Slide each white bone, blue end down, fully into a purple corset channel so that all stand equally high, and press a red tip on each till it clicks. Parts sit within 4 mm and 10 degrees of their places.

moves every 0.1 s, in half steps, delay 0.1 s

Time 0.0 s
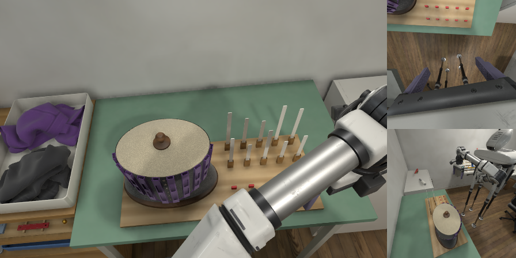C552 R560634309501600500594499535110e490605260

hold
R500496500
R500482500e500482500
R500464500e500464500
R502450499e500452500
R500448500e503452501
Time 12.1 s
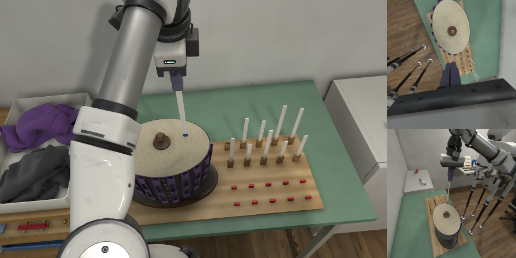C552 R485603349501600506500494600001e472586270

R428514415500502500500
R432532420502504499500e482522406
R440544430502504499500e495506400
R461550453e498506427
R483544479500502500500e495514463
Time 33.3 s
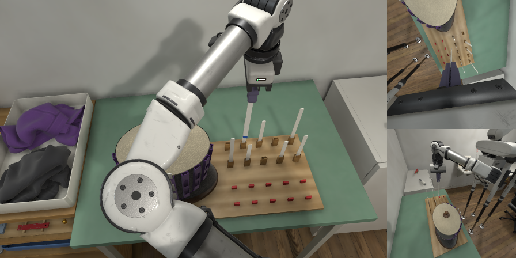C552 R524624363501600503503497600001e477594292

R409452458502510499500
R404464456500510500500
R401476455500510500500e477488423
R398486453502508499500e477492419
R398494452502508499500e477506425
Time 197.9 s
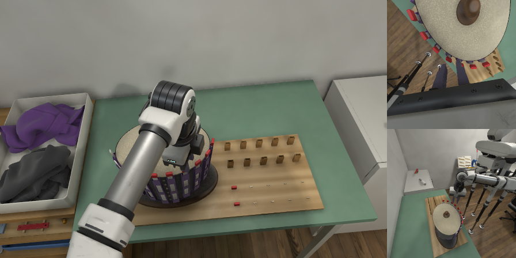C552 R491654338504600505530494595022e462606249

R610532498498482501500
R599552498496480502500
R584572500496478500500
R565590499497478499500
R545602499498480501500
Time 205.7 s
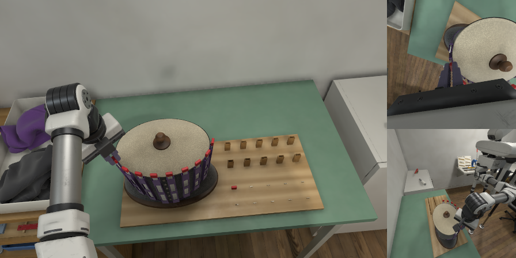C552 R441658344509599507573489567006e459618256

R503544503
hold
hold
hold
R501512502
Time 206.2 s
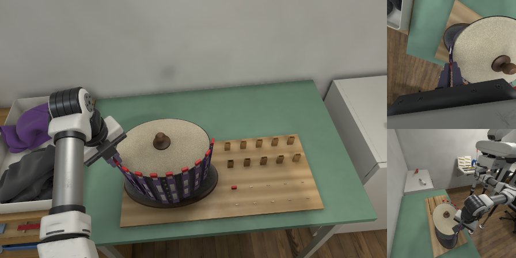C552 R441661344510599506573489567006e459620256

R499504503499500498510
R499502503500500500500
R501500502
hold
hold
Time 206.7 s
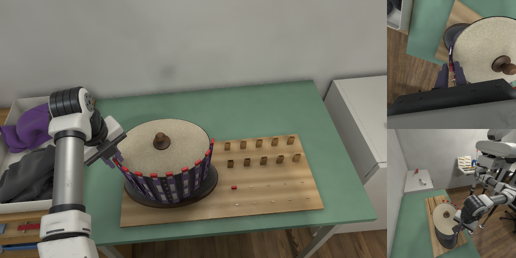C552 R441661344510599506573489567016e459619256

hold
hold
R504474498500500500506
R513454499500496500500
R551458503498488501500
R591480505496482502500
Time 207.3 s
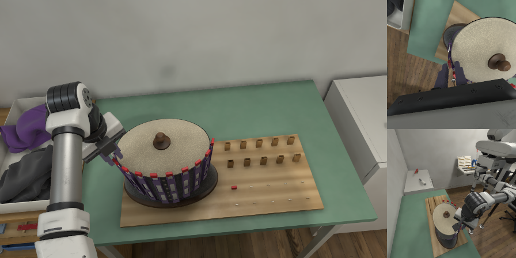C552 R442656344510599506573489568022e460617256

R614494509496478502500
R617498510498476501500e504480498
R619500509498476501500
R619500509498476501500
R619500511498476501500
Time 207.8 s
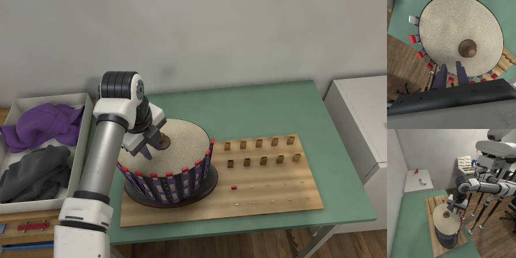C552 R469654347507600505559492581022e461612255

R617502510498476501500
R617500510498478501500
R617500510497478499500
R617502510497476499500
R612512510498474501500
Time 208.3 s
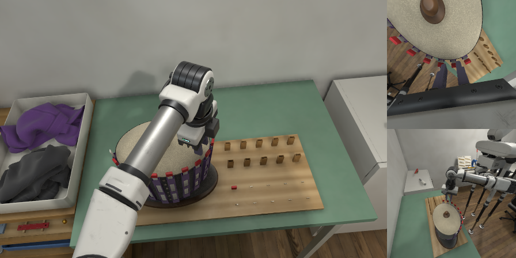C552 R499653350504600504541494591022e463606265

R592542507498474501500
R567576505498472501500
R533602501498472501500
R511612500498474501500
R502616499498476501500
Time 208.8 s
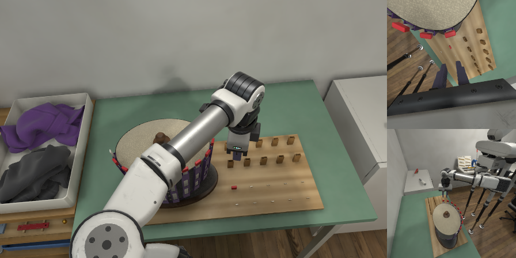C552 R520667352502600503518497598022e466606277

R500616500498478501500
R500616500498478501500
R500610500498478501500
R500588500498484501500
R500562500500490500500
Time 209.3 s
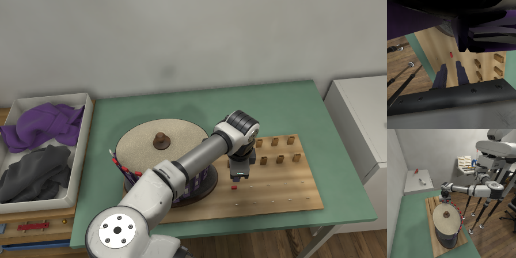C552 R520697352500600500497500600022e466619282

R500534500
R500518500
hold
hold
hold
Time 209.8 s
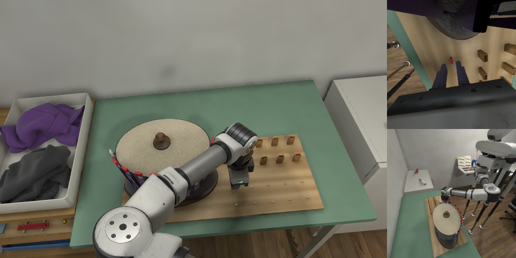C552 R520707352500600500492500600022e466623284

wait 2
R500512500
R500524500
R500532500
R500534500
R500530500
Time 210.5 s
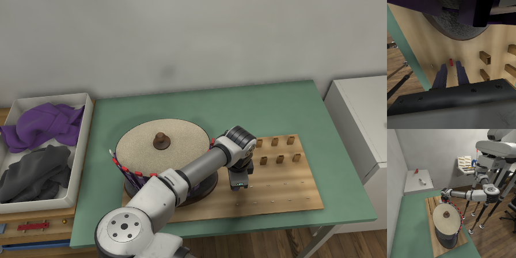C552 R520711352500600500492500600022e466626285

R500522500
R500512500
hold
hold
R500500500500500500478
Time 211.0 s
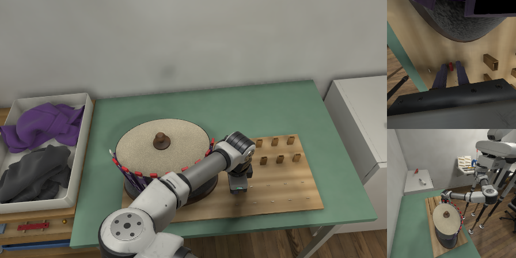C552 R520716352500600500492500600022e466628285

hold
hold
hold
hold
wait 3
R500478500
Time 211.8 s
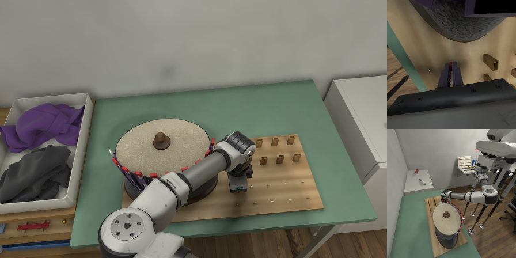C552 R520716352500600500492500600006e466628285

R500450500
R502420499500498500500
R504400500498496501500
R507390501498494501500
R509390501500494500500
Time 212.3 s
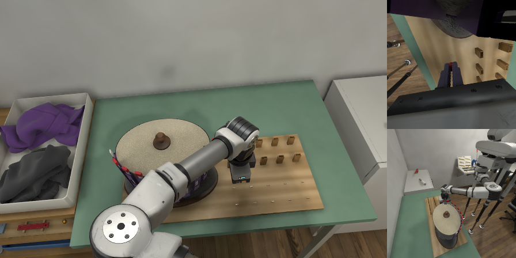C552 R521698352500600500490500600006e466620284

R511390500499494498500
R509390501497494499500
R503390503498488501500
R493392503498484501500
R475398502499476498500
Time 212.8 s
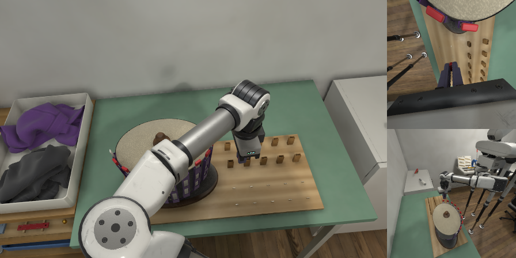C552 R523669352500600500483500598006e468605281

R459410500499468498500e500468470
R448428500497462499500e491498473
R440448501497462499500e488510477
R436466503497462497500e489506474
R434476502499462498500
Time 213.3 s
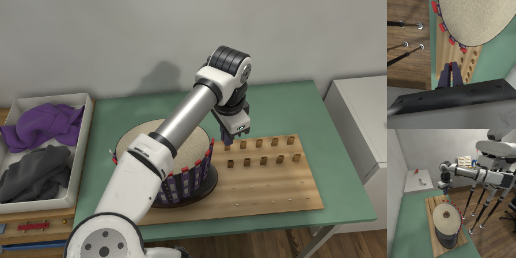C552 R511649352502600499455502589006e468599274

R433484500499462498500
R431490501497462499500
R429496501497462499500
R429498501497462499500
R428500500499462498500
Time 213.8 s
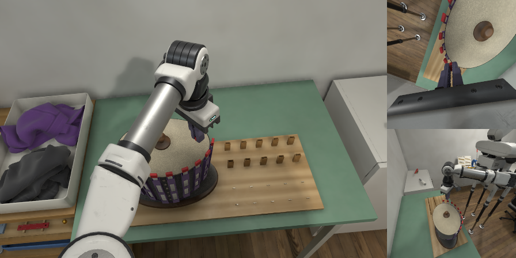C552 R493646352505600498427505569006e466598267

R428500500499462498500
R429502501500462500500
R427500502498462501500
R429500501497462499500
R428500500499462498500
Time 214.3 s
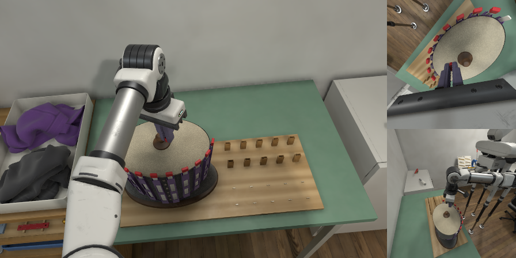C552 R474646352507600499409507540006e465598263

R428500500499462498500
R429500501499462498500
R429500501497462499500
R429500501498462501500
R429500501498462501500
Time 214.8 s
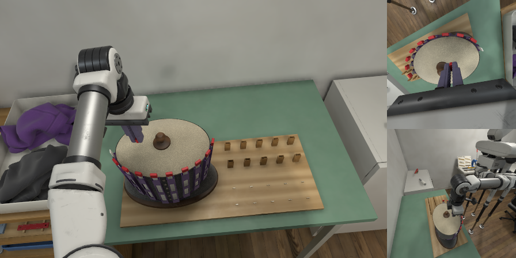C552 R456646352510600500401510506006e465599263

R429500501499464498500
R429500501499464498500
R434502502500466500500
R452508500498474501500
R470514500498484501500
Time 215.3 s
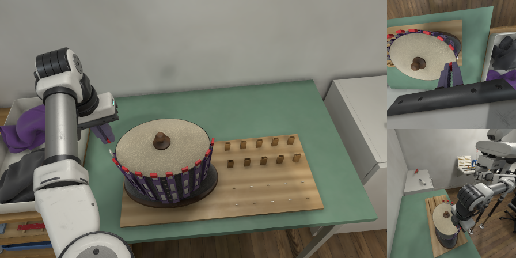C552 R438647352511599502404511475006e465601267

R487514501500492500500
R496510502
R500506500
hold
hold
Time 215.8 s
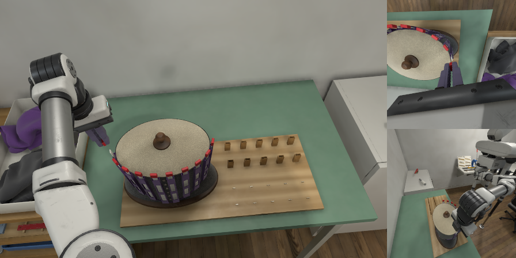C552 R435649352511599502405511470006e465602268

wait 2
R501516502
R503532501
R503542501
R503538501
R503530501
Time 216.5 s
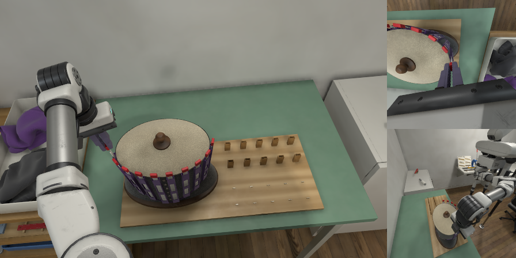C552 R436656352511599502405511470006e464605268

R503522501
R502520499
R502522499
R503522501
R503522501499500498500
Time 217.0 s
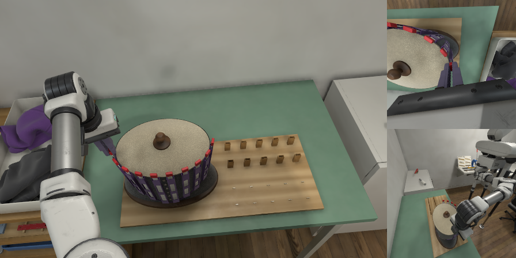C552 R436661352510599503405511470006e463608267

R503524501
hold
hold
R501512502
R500504500497500499510
R500502500
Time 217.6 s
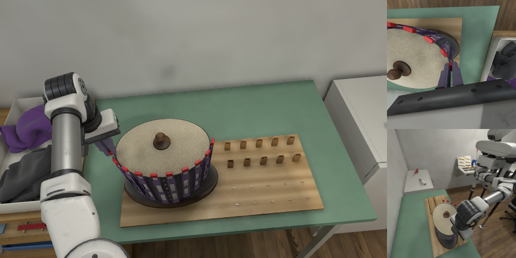C552 R436661352511599503405511470006e463608267

R500500500
hold
hold
hold
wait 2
R497476499500500500506
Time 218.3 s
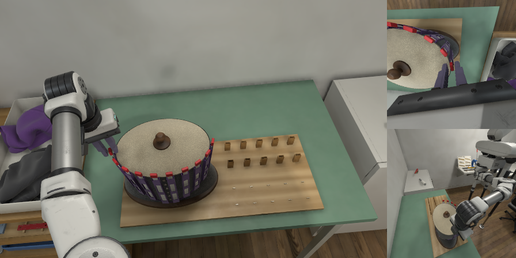C552 R436661352511599502405511470016e463608268

R495448498
R486416488
R482402477500500500538
R474404459
R471418445
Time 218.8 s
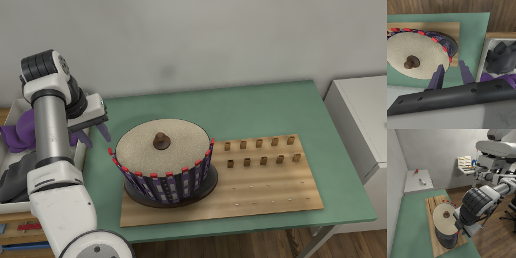C552 R434643349511599502405511470044e465601268

R475440450
R484460468
R492482486
hold
R500500500
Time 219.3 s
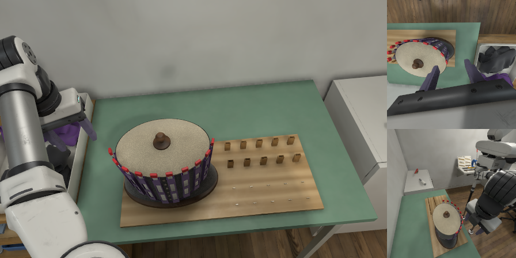C552 R429632340511599502405512470061e467595263

hold
hold
hold
hold
hold
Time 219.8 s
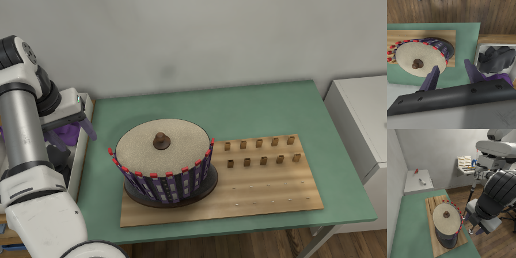C552 R429632340511599502405511470061e467595263

hold
hold
hold
hold
hold
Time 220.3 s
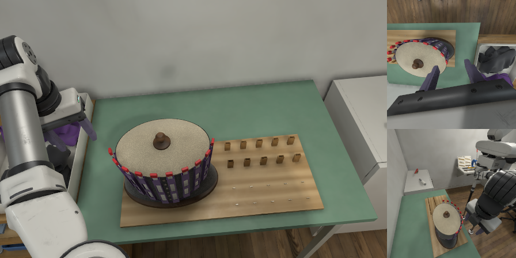C552 R429632340511599502405511470061e467595263

done
